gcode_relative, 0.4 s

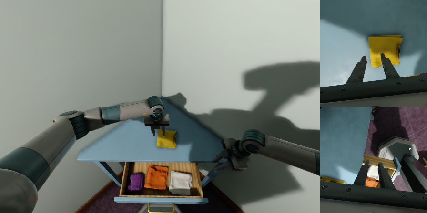R 370 -288 873, -1 24 -97, -100 -7 0, 29. L 555 6 865, 0 -7 -100, -2 -100 7, 46. Base. Head 0 49. Camera 134 -2 1597, 66 0 -75, 0 -100 0

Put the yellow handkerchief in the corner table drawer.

T1 G91 G1 X-27.7 Y-14.0 Z-3.0 A-1.8 B-1.0 C-0.5 S28.9
T2 G91 G1 X1.0 Y-0.8 Z-29.5
